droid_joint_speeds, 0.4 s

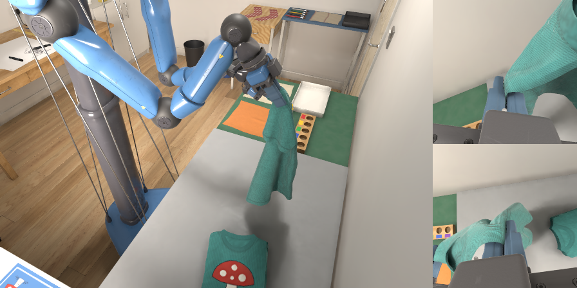R joints -22 35 113 -8 -112 15, 618 -31 517, 59 10 -80, 6 -100 -8, 6. L joints -5 -2 121 -1 -57 -32, 597 175 375, 89 -6 -46, -30 -82 -48, 7. Torso joints 844. Base. Camera 712 -698 958, -29 67 -68, 92 40 1

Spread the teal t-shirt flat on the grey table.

[0.04, -0.15, 0.20, 0.01, 0.00, -0.67, 1.00, 0.00, 0.04, 0.15, -0.02, -0.34, -0.35, 1.00, 0.000, 0.000, 0.000, 0.000]
